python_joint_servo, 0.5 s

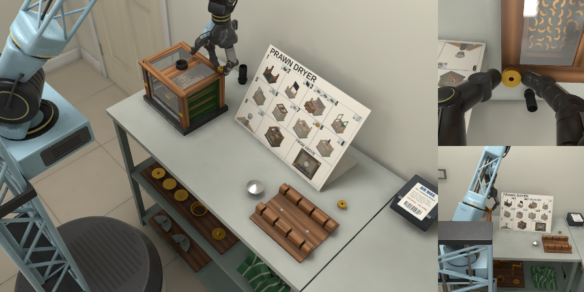R joints 36 37 34 108 -29 44 -70, 681 -110 205, 0 0 -100, 10 100 0, 25, tips 0 -25 175, 30 121 160, 0 23 178, -30 120 161. Torso joints 589. Camera -138 -921 1066, 47 48 -74, 71 -71 0
arm.servo_j([0.630, 0.640, 0.596, 1.889, -0.512, 0.764, -1.223])
arm.gripper.move(0.025)
arm.move_thumb(0.000, -0.025, 0.175)
arm.move_index(0.030, 0.121, 0.160)
arm.move_middle(0.000, 0.023, 0.178)
arm.move_ring(-0.030, 0.120, 0.161)
torso.move(0.589)

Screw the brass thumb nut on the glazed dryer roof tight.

arm.servo_j([0.523, 0.606, 0.451, 1.888, -0.386, 0.731, -0.786])
arm.gripper.move(0.005)
arm.move_thumb(0.000, -0.013, 0.171)
arm.move_index(0.030, 0.108, 0.170)
arm.move_middle(0.000, 0.004, 0.171)
arm.move_ring(-0.030, 0.109, 0.170)
